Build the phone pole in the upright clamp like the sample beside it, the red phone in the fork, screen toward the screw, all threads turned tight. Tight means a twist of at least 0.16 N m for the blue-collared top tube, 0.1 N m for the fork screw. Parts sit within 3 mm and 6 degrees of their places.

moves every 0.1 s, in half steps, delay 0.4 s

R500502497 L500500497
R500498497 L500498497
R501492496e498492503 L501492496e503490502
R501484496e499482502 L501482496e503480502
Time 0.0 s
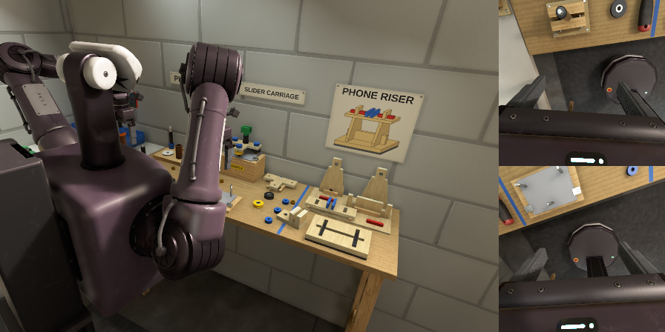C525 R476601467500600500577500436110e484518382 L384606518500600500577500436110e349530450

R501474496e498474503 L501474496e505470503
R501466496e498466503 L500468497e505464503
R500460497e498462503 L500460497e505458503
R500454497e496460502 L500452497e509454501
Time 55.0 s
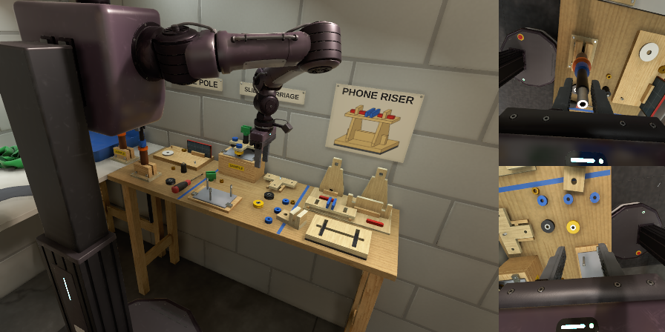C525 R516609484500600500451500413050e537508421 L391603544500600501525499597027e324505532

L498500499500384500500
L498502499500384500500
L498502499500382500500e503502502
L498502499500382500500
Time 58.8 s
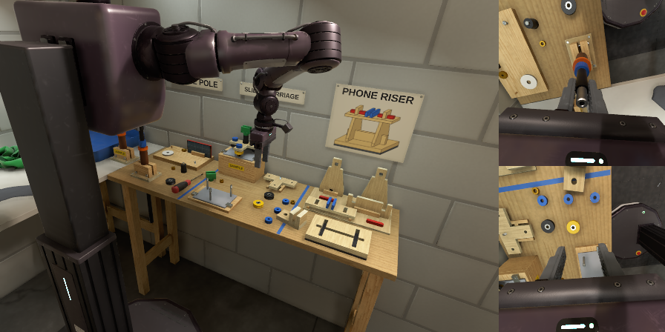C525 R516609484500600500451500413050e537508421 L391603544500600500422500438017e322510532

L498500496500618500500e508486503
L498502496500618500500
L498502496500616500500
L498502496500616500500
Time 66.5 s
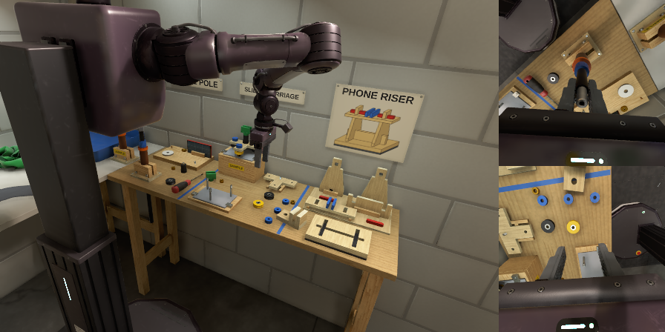C525 R516609484500600500451500413050e537508421 L391604544500600500476500597017e324506532

L498500496500566500500
L498500496500522500500
hold
L498500499
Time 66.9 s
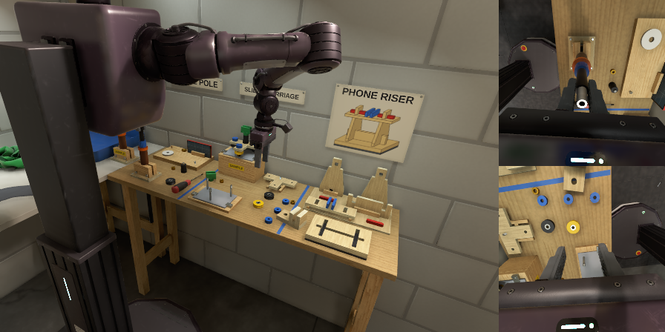C525 R516609484500600500451500413050e537508421 L391604544500600500569500572017e325504532

hold
hold
hold
hold
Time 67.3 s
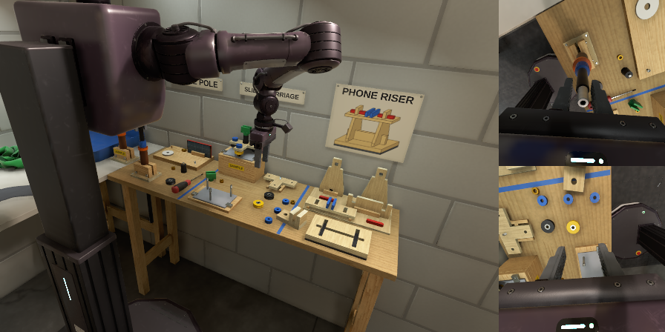C525 R516609484500600500451500413050e537508421 L391604543500600500582500557027e325504532

hold
L498502499500454500500
L498502499500408500500e497502500
L498502499501392498500
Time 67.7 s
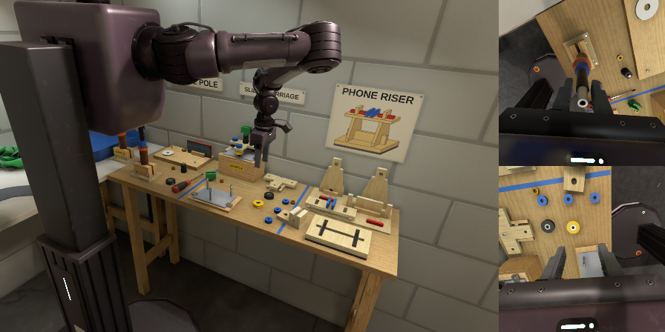C525 R516609484500600500451500413050e537508421 L391604544500600500582500558027e325504532

L500500497500390500500
L500500497500392500500
L498502499500392500500e503502502
L498502499500390500500
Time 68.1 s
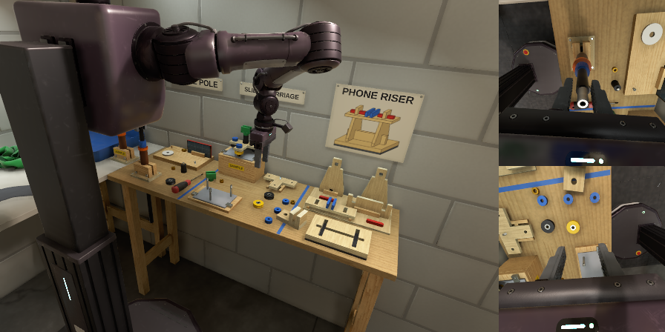C525 R516609484500600500451500413050e537508421 L391604544500600501539499592027e324505532

L498502499500390500500
L498502496500392500500
L497502498500390500500e502502501
L498500499500390500500
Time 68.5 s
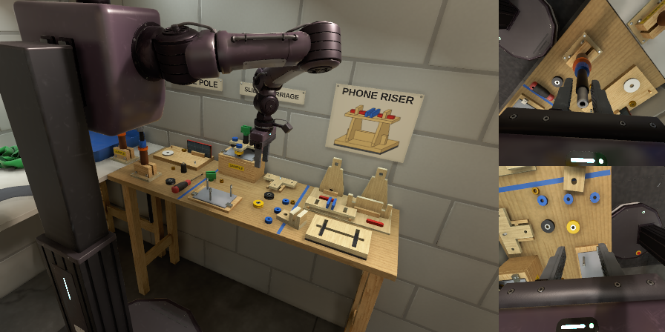C525 R516609484500600500451500413050e537508421 L391604544500600500468500595027e324506532

L500500497500392500500
L500502497500392500500
L498502499500390500500e506502502
L498502499500390500500
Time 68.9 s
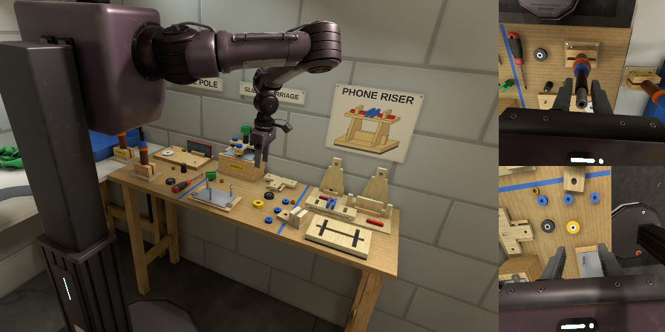C525 R516609484500600500451500413050e537508421 L391604544500600500405500530027e323508532

L500500497500392500500
L500502497500392500500
L500502497500398500500
L498502499500436500500
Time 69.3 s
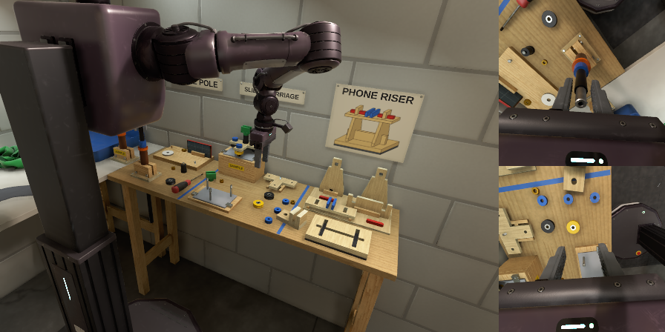C525 R516609484500600500451500413050e537508421 L391604544500600500414500450027e323510532

L498500499500478500500
hold
L500502497500502500472
Le509490504
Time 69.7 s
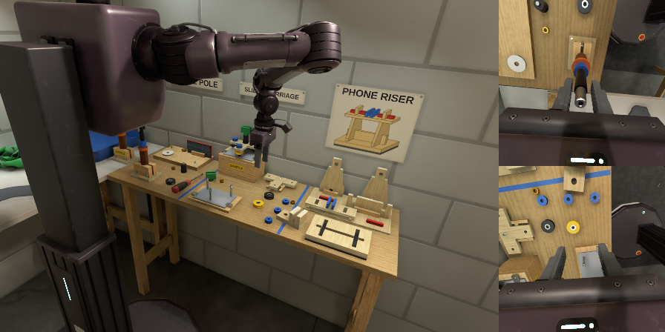C525 R516609484500600500451500413050e537508421 L391604544500600500465500406027e322512532

L498502499500500500500
hold
hold
hold
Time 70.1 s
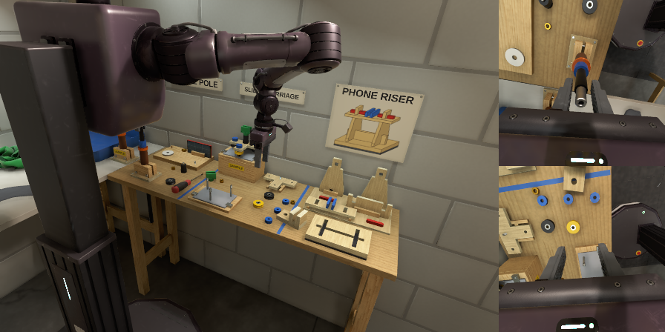C525 R516609484500600500451500413050e537508421 L391604543500600499466499406027e322512532

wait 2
L498502496500546500500
L498502496500592500500
L498502496500608500500
L498502496500610500500e508486503
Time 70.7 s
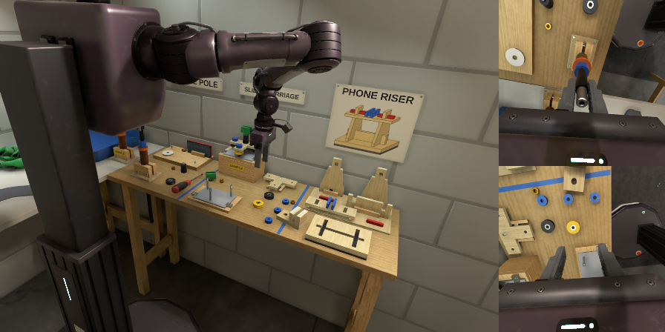C525 R516609484500600500451500413050e537508421 L391604544500600500466500406017e322511532

L498502496500612500500
L498502496500610500500
L498502496500610500500
L498502496500610500500e509488504
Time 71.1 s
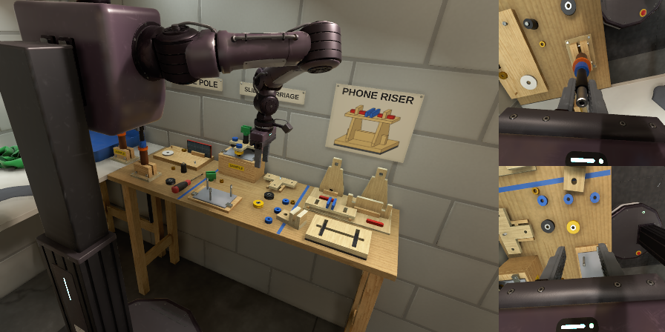C525 R516609484500600500451500413050e537508421 L391604544500600500416500446017e323510532

L498502496500610500500
L498502496500610500500
L498502496500610500500
L498502496500610500500e506490502
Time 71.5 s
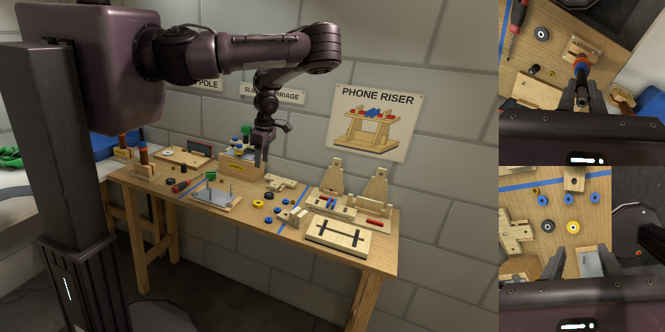C525 R516609484500600500451500413050e537508421 L391604544499600500401500516017e323509532

L498502496500610500500
L498502496500610500500e506488502
L498502496501610498500
L498502496501610498500
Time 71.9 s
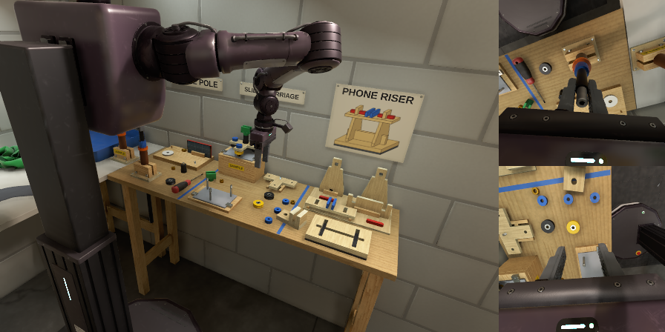C525 R516609484500600500451500413050e537508421 L391604544499600500445500584017e324508532

L498502496500612500500e506486502
L498502496500604500512
L498502496500564500500
hold
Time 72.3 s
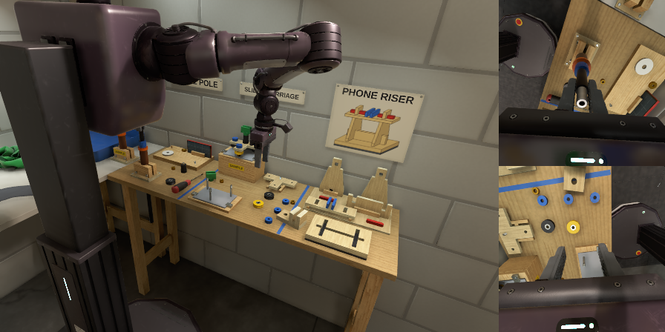C525 R516609484500600500451500413050e537508421 L391604544500600500525500597017e324505532

L500502497500504500500
L500500500
hold
hold
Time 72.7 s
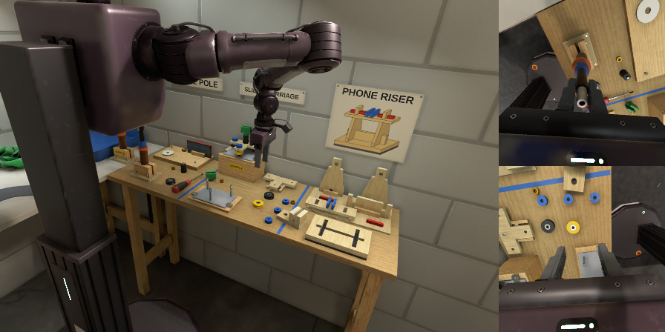C525 R516609484500600500451500413050e537508421 L391604544500600500581500559022e324504532

hold
hold
L498504496496482495503
L499504494490460490505
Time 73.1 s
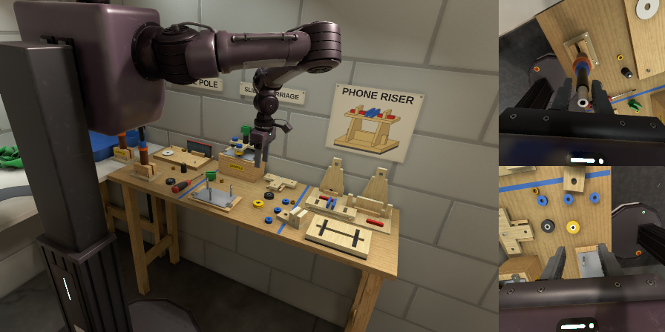C525 R516609484500600500451500413050e537508421 L391604544500600500582500558029e325504532

L500506493487442484500
L502506494486428478509
L501506496487420474500
L502506497489416470503
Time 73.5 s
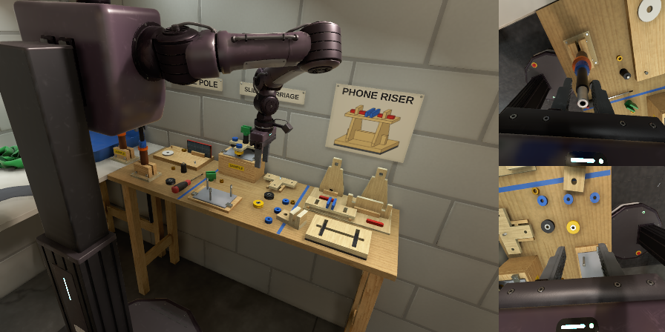C525 R516609484500600500451500413050e537508421 L391604543504600496573500569029e322505531

L501506498495416469500
L500504503500416468503
L502504504505416469500
L501506506507422473500
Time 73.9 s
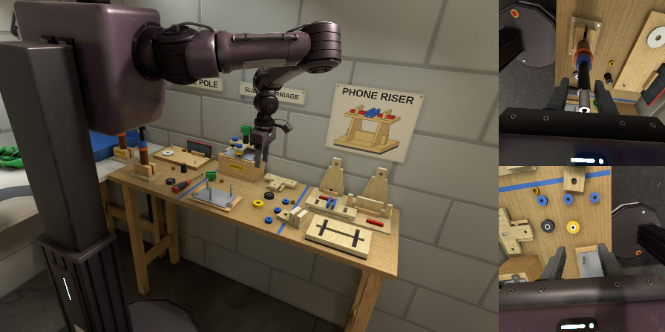C525 R516609484500600500451500413050e537508421 L392605542526596495521499598041e308512521

L499520504509442480500
L498538503508462489500
L497548500503482495500
L500548500
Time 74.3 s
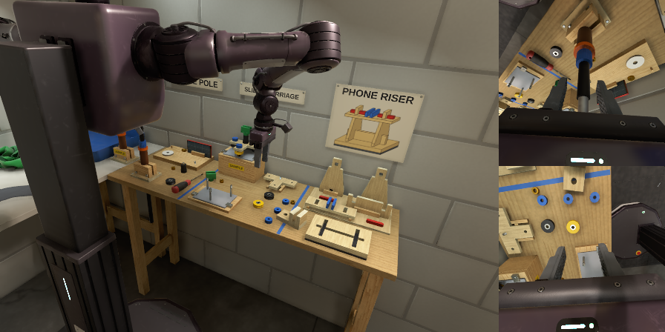C525 R516609484500600500451500413050e537508421 L392606543542589516465500594044e298517508

L498546499
L498540496501500498460
L500524497501500498460
L500510497500500500460
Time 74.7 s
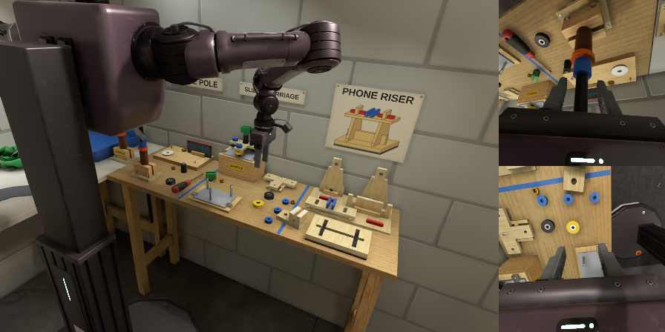C525 R516609484500600500451500413050e537508422 L392614544543585530443500582044e297518505

hold
hold
L500502497502500501470
hold
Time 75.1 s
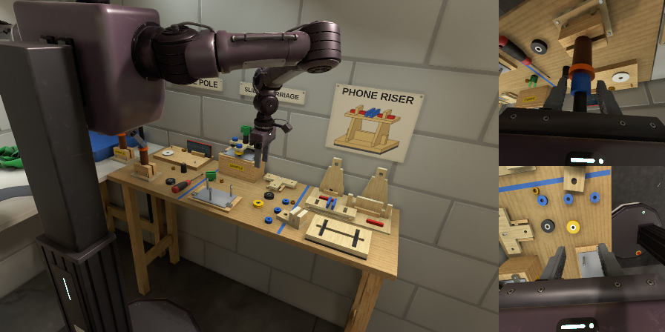C525 R516609484500600500451500413050e537508422 L392621545544585530443500582044e299519509

hold
hold
hold
hold
hold
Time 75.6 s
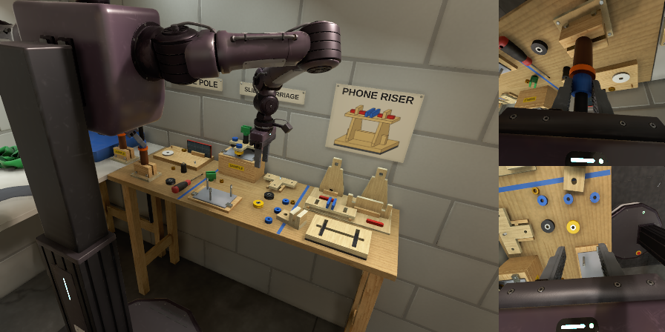C525 R516609484500600500451500413050e537508422 L392621544544585530443500582028e299519510

hold
hold
L500504500
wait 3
L501504498500516500500
L501504498500534500500
L500504497500540500500
L500504497500540500500
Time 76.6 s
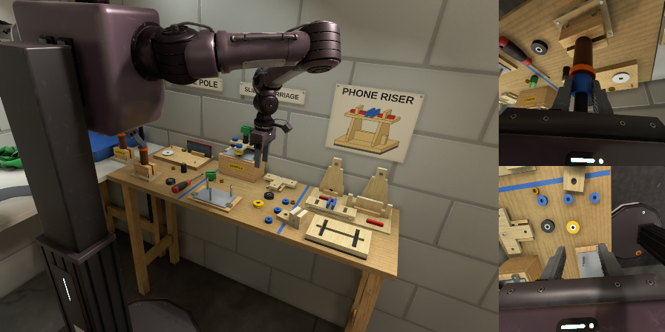C525 R516609484500600500451500413050e537508422 L392621544544585530443500582028e299519510

L501504496502542501500
L501504496502544501500
L501504496502544501500
L499502494502542501500
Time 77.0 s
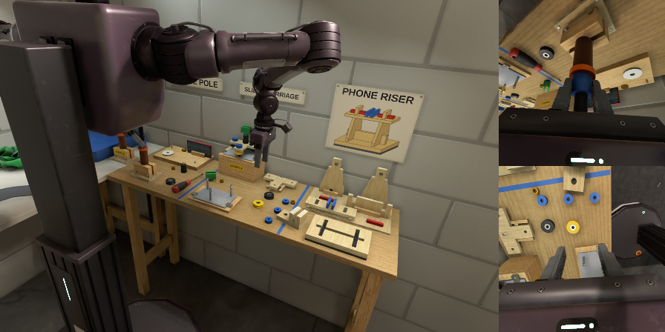C525 R516609484500600500451500413050e537508422 L392621544550585518465500594029e299519509

L500502497500526500500
L502502497502510501500
hold
hold
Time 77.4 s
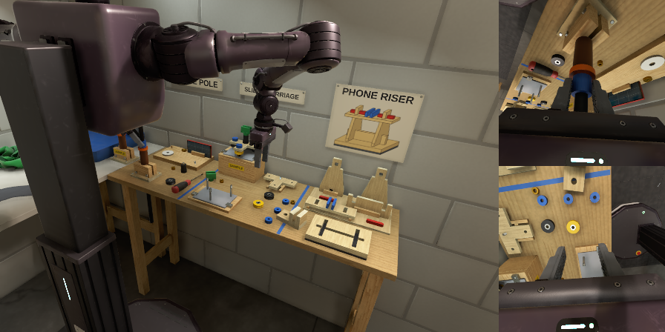C525 R516609484500600500451500413050e537508422 L392621544553585505491500600029e300519511

L502502497500502500514
hold
hold
hold
hold
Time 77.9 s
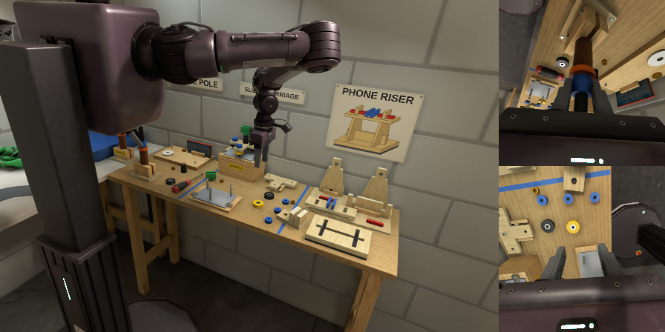C525 R516609484500600500451500413050e537508422 L392621544553585501498500600028e301519512

L498502499
L498488499
L500464497
L500438497501500513500
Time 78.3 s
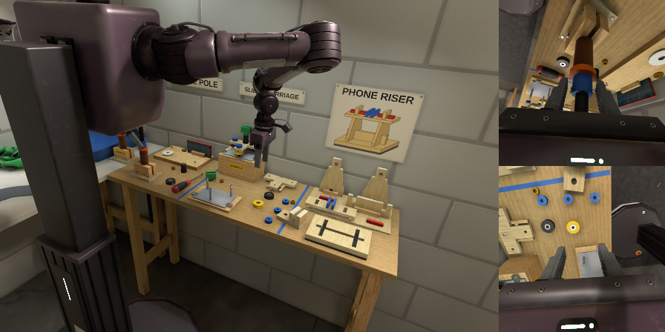C525 R516609484500600500451500413050e537508421 L392621544553585500499500600042e301519513

L500418497499500533500
L500410497498500552500e547480565
L498406499499500568500
L500412514501500562500e609444603
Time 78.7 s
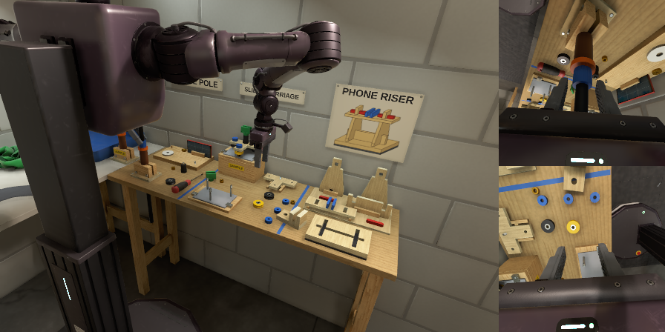C525 R516609484500600500451500413050e537508421 L392615543552586500499500600042e300518511

L507426542501502540500e596432572
L511456564499502522511e578430545
L513486582e573436532
L515520586500500503522e568462528
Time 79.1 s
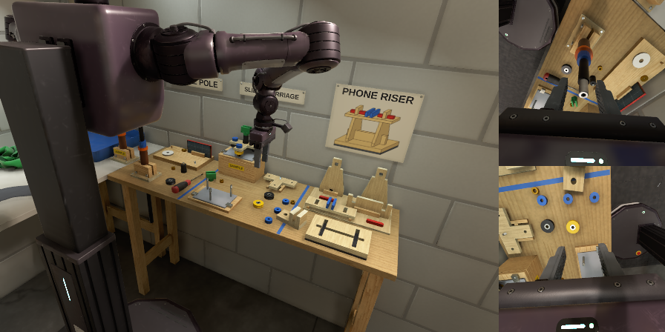C525 R516609484500600500451500413050e537508422 L391593545510600500500500600042e315510527

L514554578e558498529
L513578568501502498530e555520529
L514586561
L511586557503502500500
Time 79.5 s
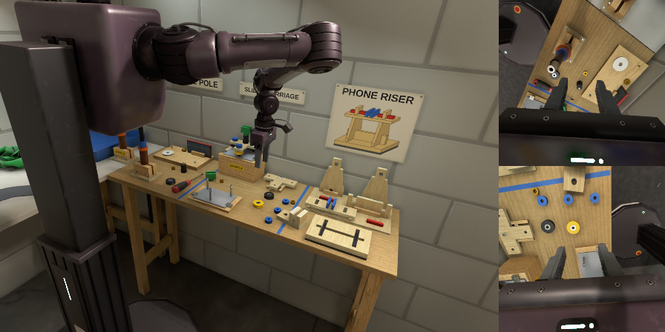C525 R516609484500600500451500413050e537508421 L395589562500600500500500600043e330498534

L511588557
L513586558
L513586555e562566516
L513588555500502500500
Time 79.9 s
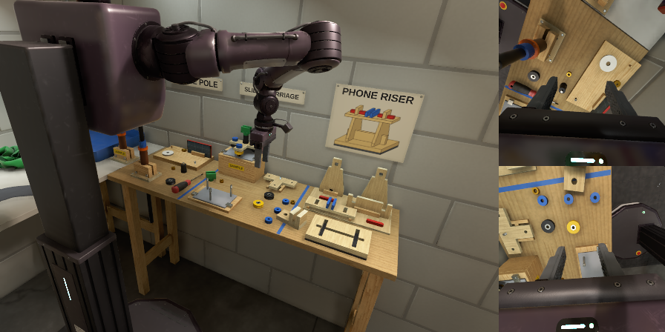C525 R516609484500600500451500413050e537508421 L398604575500600500501500600073e339502539

L512592552
L508592540
L503596520
L499590504e552580478
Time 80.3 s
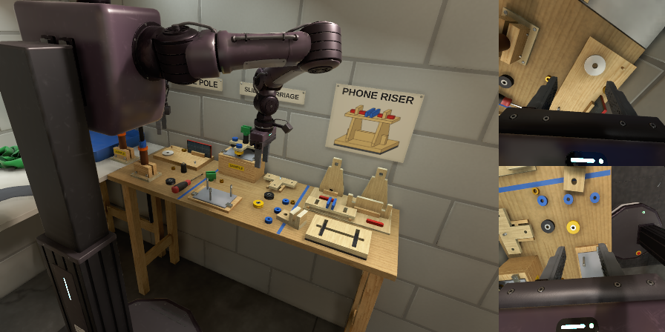C525 R516609484500600500451500413050e537508421 L401625590499600500502500600073e357517543

L498572496e543568477
L496548495e531542480
L498520496e518518488
Le509508494
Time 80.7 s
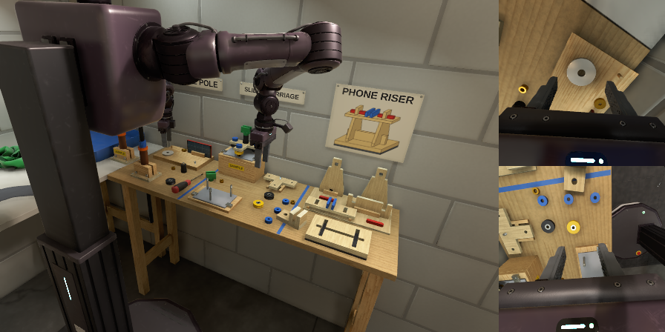C525 R516609484500600500451500413050e537508421 L403644596500600500503500600073e371534541

hold
hold
L496510495
L496518495500500500460
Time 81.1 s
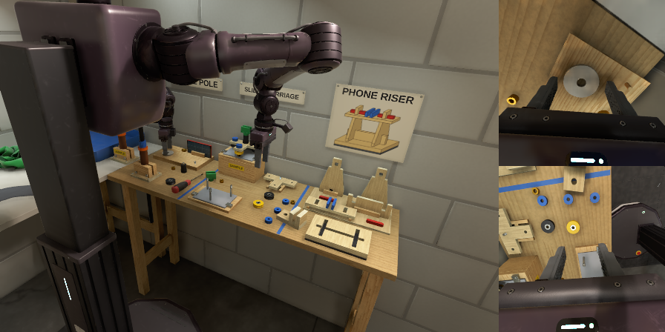C525 R516609484500600500451500413050e537508421 L403650596500600500502500600073e375539538

L497516493500500500460
L498508496500500500460
hold
hold
